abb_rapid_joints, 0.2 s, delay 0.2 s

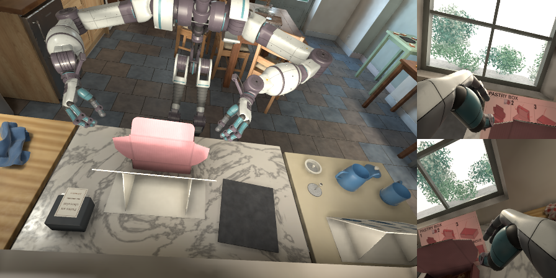R joints 36 73 -12 112 81 -36 57, 708 -375 261, 23 74 -63, 95 -30 0, 34, tips 21 31 153, 30 85 155, 6 87 154. L joints 103 63 -89 124 14 -43 124, 750 131 311, 44 -64 -63, -90 -31 -31, 35, tips 22 -30 153, 29 -86 155, 6 -86 154. Torso joints 465. Base. Camera 1331 -30 917, -65 13 -75, 0 99 17
T_ROB_R: MoveAbsJ [35.7,73.4,-12.3,111.6,80.9,-35.7,56.7], vmax, fine, tool0;
T_ROB_R: g_MoveTo 33.9;
T_ROB_R: Set_thumb [21.4,31.4,153.2];
T_ROB_R: Set_index [29.6,84.6,154.8];
T_ROB_R: Set_middle [5.8,86.8,154.5];
T_ROB_L: MoveAbsJ [103.2,62.9,-88.6,124.3,13.7,-43.2,124.5], vmax, fine, tool0;
T_ROB_L: g_MoveTo 35.5;
T_ROB_L: Set_thumb [21.6,-30.1,153.1];
T_ROB_L: Set_index [29.4,-86.1,155.0];
T_ROB_L: Set_middle [5.9,-85.9,154.4];
Set_torso [465.1];
Set_base [0.0,0.0,0.0];

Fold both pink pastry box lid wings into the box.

T_ROB_R: MoveAbsJ [42.3,63.4,-16.8,111.1,65.9,-38.7,68.2], vmax, fine, tool0;
T_ROB_R: g_MoveTo 35.3;
T_ROB_R: Set_thumb [21.4,29.9,153.0];
T_ROB_R: Set_index [29.6,86.1,154.6];
T_ROB_R: Set_middle [5.8,86.3,154.4];
T_ROB_L: MoveAbsJ [99.8,61.0,-88.2,119.5,21.5,-38.2,130.0], vmax, fine, tool0;
T_ROB_L: g_MoveTo 36.0;
T_ROB_L: Set_thumb [21.7,-30.2,153.4];
Set_base [-0.1,0.0,0.0];
